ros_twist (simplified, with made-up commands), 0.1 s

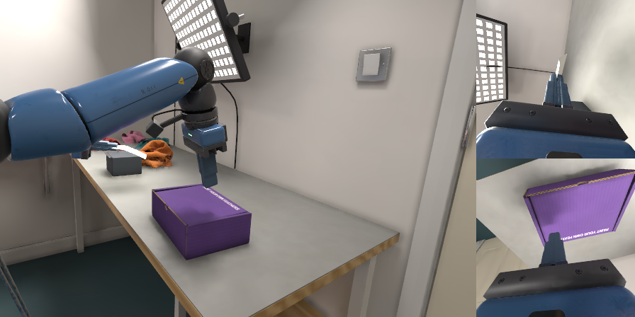R 497 -84 146, 24 10 -96, -2 100 10, 0. L 392 430 131, 95 -30 -9, -8 3 -100, 0. Base. Camera 238 -578 311, 54 82 -20, 84 -54 7

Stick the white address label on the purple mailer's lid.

right_twist: {linear: {x: 0.000, y: 0.000, z: 0.000}, angular: {x: 0.00, y: 0.00, z: 0.00}}
right_gripper: {position: 0.000}
left_twist: {linear: {x: 0.105, y: -0.220, z: 0.003}, angular: {x: 0.00, y: 0.06, z: -0.74}}
left_gripper: {position: 0.000}
cmd_vel: {linear: {x: 0.000, y: 0.000}, angular: {z: 0.00}}
